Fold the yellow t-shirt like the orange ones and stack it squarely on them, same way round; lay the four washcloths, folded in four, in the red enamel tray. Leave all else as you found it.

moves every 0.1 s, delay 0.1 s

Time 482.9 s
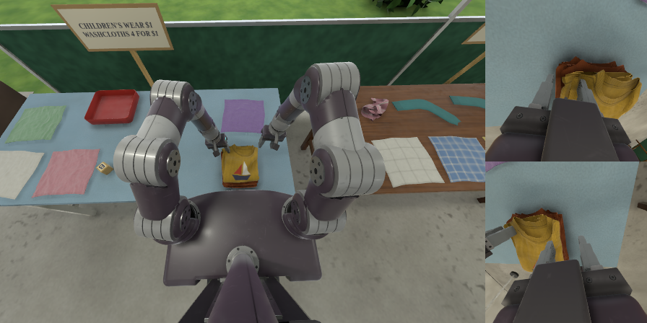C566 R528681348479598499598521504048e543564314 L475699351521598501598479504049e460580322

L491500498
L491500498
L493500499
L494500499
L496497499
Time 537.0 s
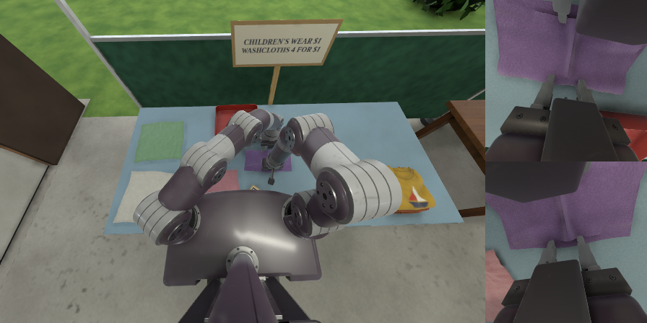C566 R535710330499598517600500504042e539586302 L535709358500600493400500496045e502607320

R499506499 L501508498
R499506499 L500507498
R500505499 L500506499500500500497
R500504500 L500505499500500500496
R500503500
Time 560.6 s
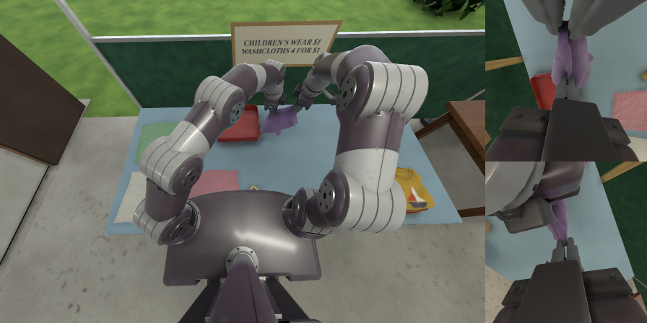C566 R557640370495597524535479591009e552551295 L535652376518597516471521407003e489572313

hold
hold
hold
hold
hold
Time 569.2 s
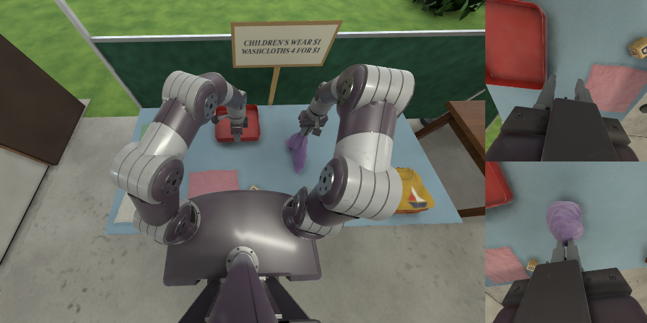C566 R570664355500600502600500503008e557558303 L494672358500600501500501400040e475567311

R499523525
R499523525503500500500
R498523524504500499500
R499522524505500499500
R499522524504500499500
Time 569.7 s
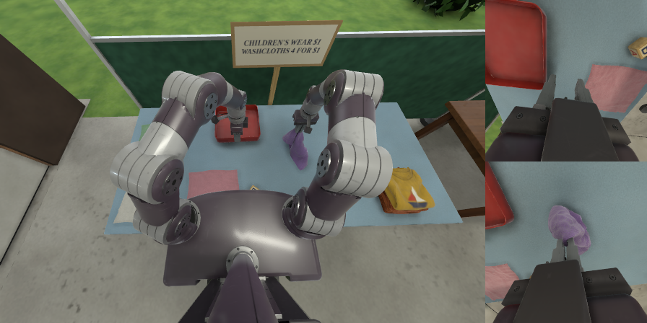C566 R569676368501600507600498503008e558569315 L494672358500600501500501400040e475567310

R499522525504500500500
R499523524504500500500
R499522524505500499500 L500500499
R499522524505500499500
R498522523505500500500
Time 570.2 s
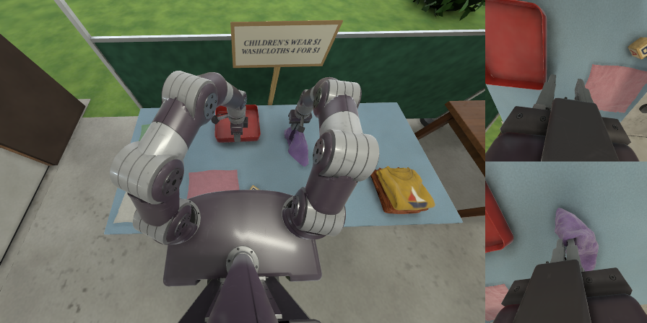C566 R569689381502599513600497503008e558582324 L494672357500600501500501400040e475567310

R499522522504500500500
R499520522504500499500
R499520522504500499500
R499519522504500500500
R499519521504500500500
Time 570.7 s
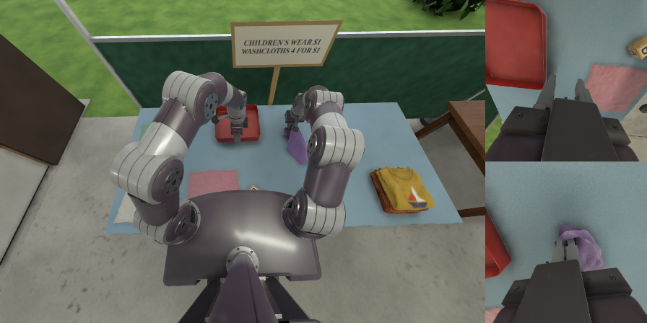C566 R568701393503598518600496503008e558596331 L495672357500600501500501400040e475567310

R499518520504500499500
R499518520504500499500
R499516518504500500500e501511517 Le500501500
R500510511
hold
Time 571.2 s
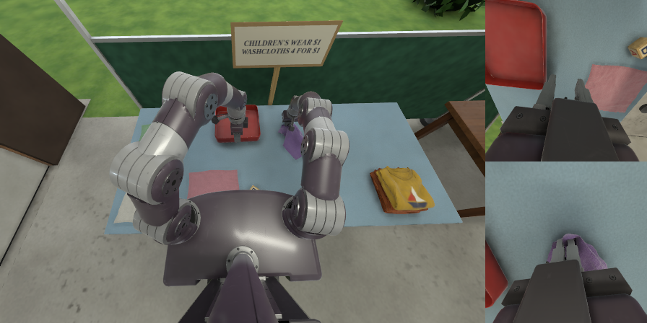C566 R568711403503597523600496503008e558609337 L494673357500600500500500400040e475568310

hold
hold
hold
hold
R499499501500500500510
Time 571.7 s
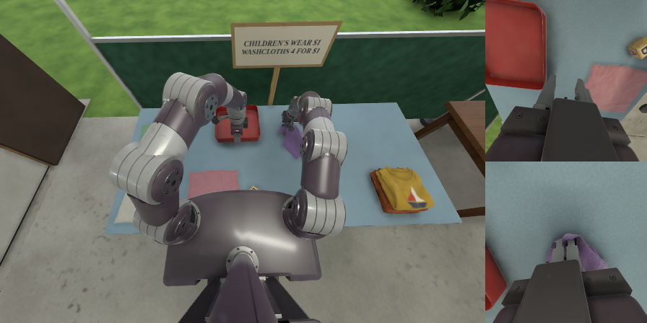C566 R568711404503597524600496503008e558609338 L494673357500600500500500400040e475568310

R499498501500500500528
R500497501
R500495499
R501487497499500500500
R502479493496500500504
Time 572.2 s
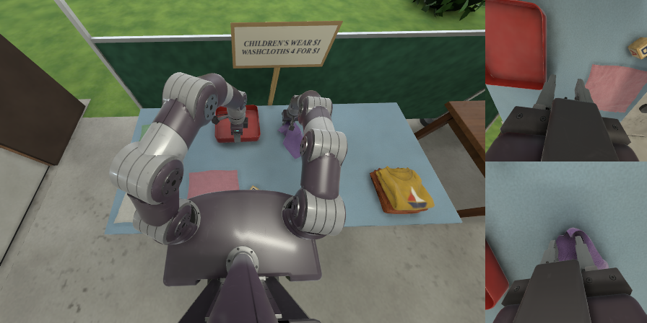C566 R568709404503597524600496503036e558608338 L494673357500600500500500400040e475568310

R505473490495500500500
R506471487495499500500
R508473483495498501500
R509477481495496501500
R511481478495495500500
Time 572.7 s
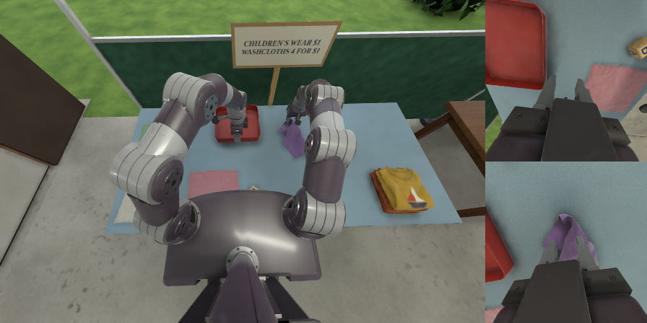C566 R571695398502599516600497505040e560596336 L495673357500600500500500400040e475568310

R513483474495495500500
R516483470495496500500
R518484466494496500500
R520486463494495500500
R522489460494495500500
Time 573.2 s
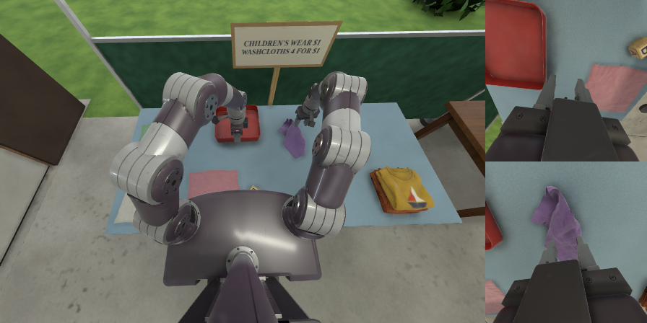C566 R579687384501600508599498514040e565583331 L494673358500600500500500400040e475568310

R524491457495495500500
R523493457495496500500
R515496471496497500500
R506499489498499500500
hold
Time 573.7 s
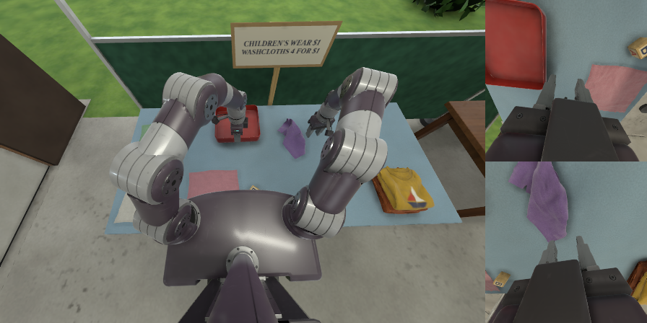C566 R589683366500600501598500521040e571574323 L494673358500600500500500400040e475568311

hold
R496501497500493500500
R493503495500486500500
R492505494500484500500
R492506495500484500500
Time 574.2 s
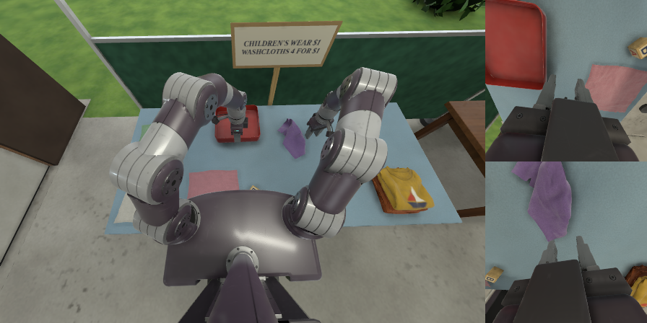C566 R587684365500600500594500533040e571574322 L494673358500600500500500400040e475568311

R492507495500484499500
R492508495500484499500
R492509494500484500500
R492510494500484500500
R493511494500484500500
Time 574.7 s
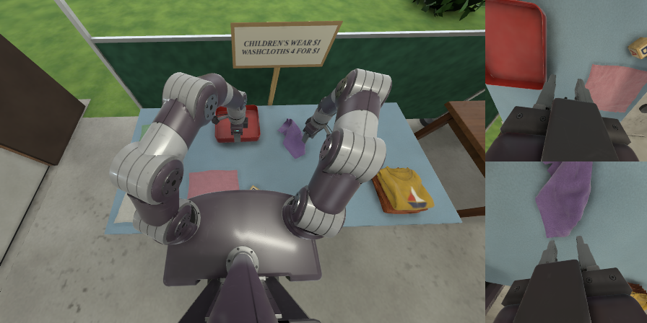C566 R583688362500600500580500560040e569575323 L494673358500600500500500400040e475568310

R493511494500484500500
R493512494500484500500
R493513494500484500500
R494513495500484500500
R494514495501484500500
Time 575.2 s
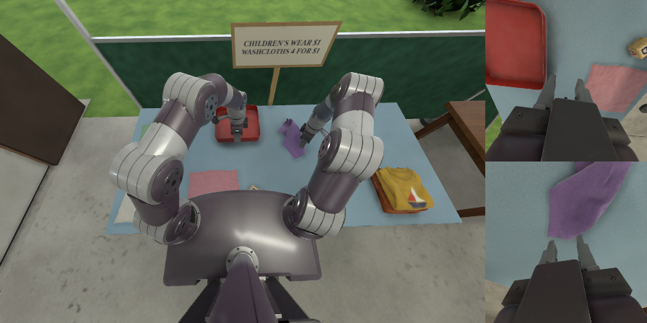C566 R580695360500600500559500581040e568578324 L494673358500600500500500400040e475568310

R494514494501485500500
R494515494500486500500
R494517494500488499500
R494519494500489499500
R495520494500490500500
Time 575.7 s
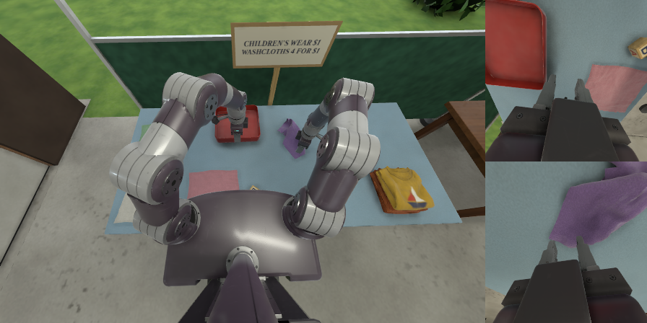C566 R577703357500600500536500593040e567583326 L494673358500600500500500400040e475568310

R496520494500491500500
R497513496501494500500
hold
hold
hold
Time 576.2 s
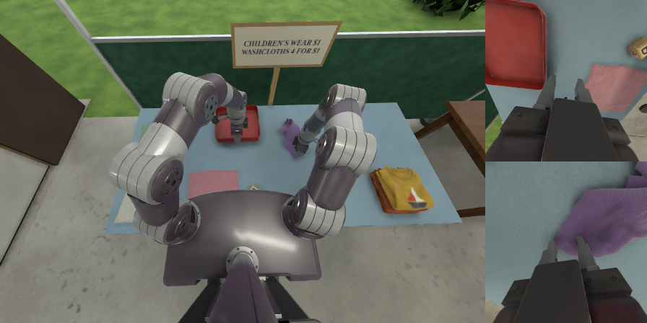C566 R575710355500600501525500597040e567589328 L494673358500600500500500400040e475568310

R500505499
R501509500501500500500
R501510500
R500509499501500499500
R499507499
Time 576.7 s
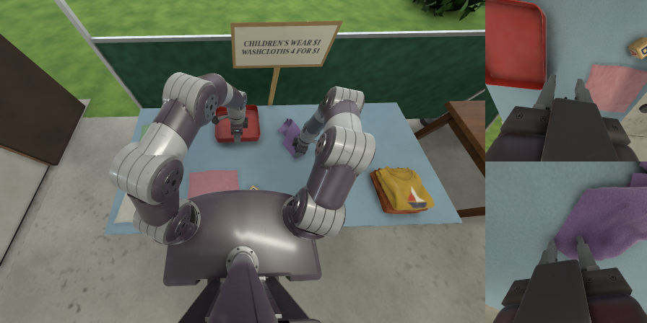C566 R576713355500600501526499597040e568591328 L494673357500600500500500400040e475568310

R499506499501500500500
R500504499
R500503499
hold
R500504499
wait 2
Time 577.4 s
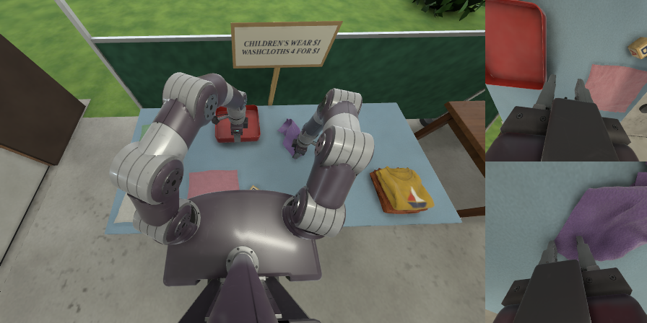C566 R576715356500600502526498597040e568593329 L495673358500600501500501400040e475568311

R500503500500500500490
R501503501500500500490
R501503501501500500490
R500503501501500500490
R500503501
R500503502500500500490
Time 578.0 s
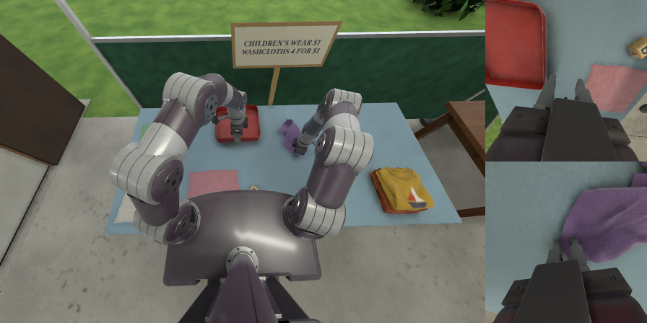C566 R576715356500600502526498597021e568594329 L495673358500600501500501400040e475568311

R501503502500500500490
R501503501501500500495
R500503502501500500495
R500503502500500499495
hold
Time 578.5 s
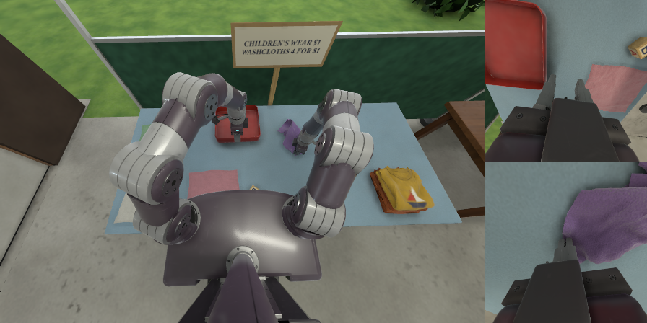C566 R576715357500600502526498597003e568594330 L495673358500600501500501400040e475568311

R500503501501500500500
hold
hold
R500498500500500500500
R500493500499500500500
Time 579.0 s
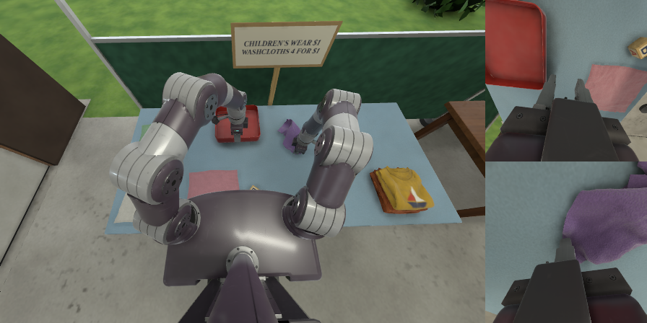C566 R576715358501600502526498597000e568594330 L495673358500600501500501400040e475568311

R500490501
R500490501499500501514
R500491501
R501492502499500500525
R500492502
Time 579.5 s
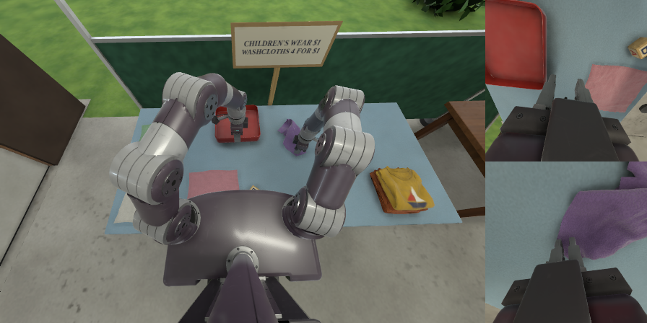C566 R576711358500600501526499597014e568591329 L494673358500600500500500400040e475568310

R500493503500500500514
R500494503
R501495503
R501496502
hold
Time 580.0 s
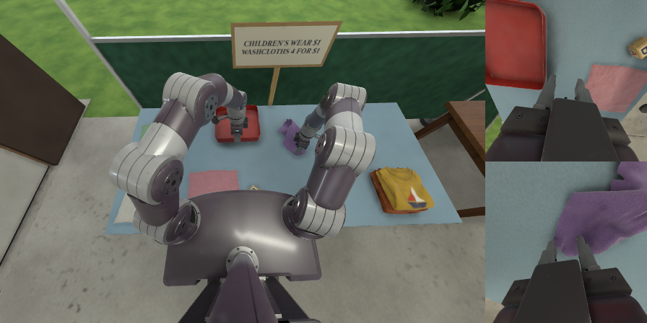C566 R577708360500600500526500597042e567589329 L494673358500600500500500400040e475568310

hold
hold
R500505499
R500510499
R500512500
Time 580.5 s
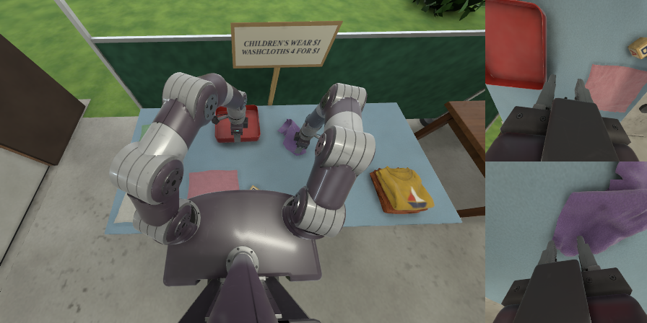C566 R577709360500600500526500597042e568589329 L494673358500600500500500400040e475568311

R501511500
R501509500
R500508499
R500507499
R499507499
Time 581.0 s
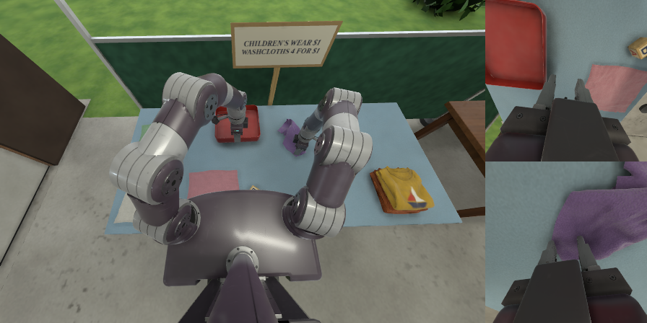C566 R577714360500600500526500597042e568594330 L494673358500600500500500400040e475568310

R499506499
R500505499
hold
hold
hold
R499505499499500500493
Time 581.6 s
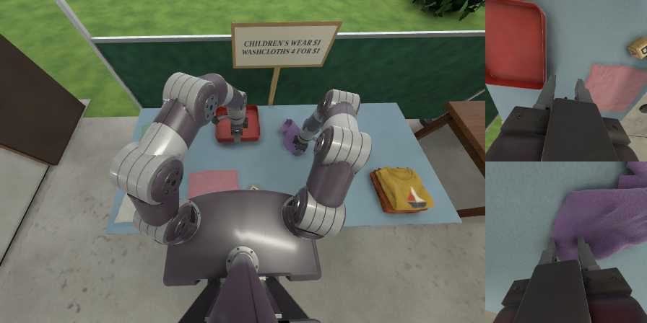C566 R578715361500600501526499597042e569595331 L495673358500600501500501400040e475568311

R500505500499500500490
R500505499499500501500
R499505498499500501494
R500505499
R499505498499500501496
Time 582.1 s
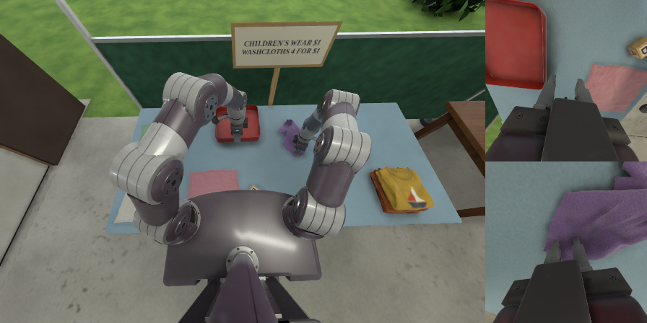C566 R578715362501600502526498597026e568596331 L495673358500600501500501400040e475568311

R499505499
R499505498499500501495
R500505499
R499505498498500501495
R499505499
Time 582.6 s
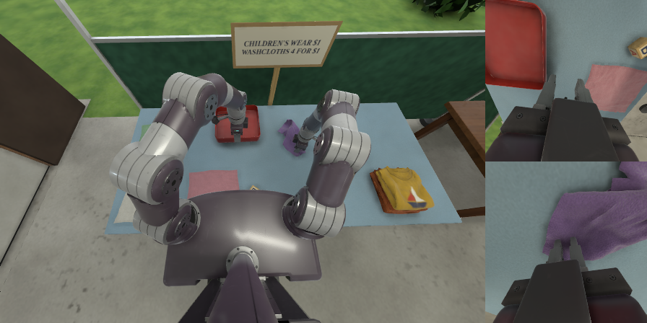C566 R578715362501600502526498597017e568596331 L495673358500600501500501400040e475568311

R499505498499500501494
R500505499500500501494
R500505499499501501495
hold
R499505498499500500500
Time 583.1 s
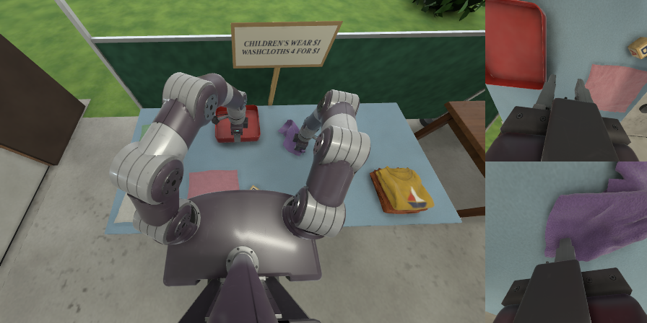C566 R578715363500600501526499597000e569596331 L495673358500600501500501400040e475568311

hold
hold
R498504494
R497503491
R496503488
